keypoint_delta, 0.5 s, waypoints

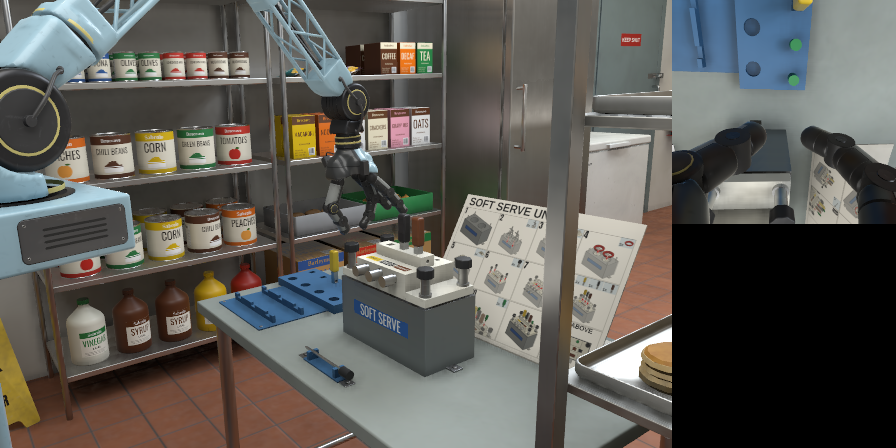R 32 321 1345, 5 100 3, 83 -6 55, 30, tips 0 -28 176, 30 125 157, 0 25 178, -30 123 158. Base. Camera 527, -1 23 97, 100 3 0

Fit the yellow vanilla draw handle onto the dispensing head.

R447565622498500497505498503t500500500i500499500m500500500r500502498
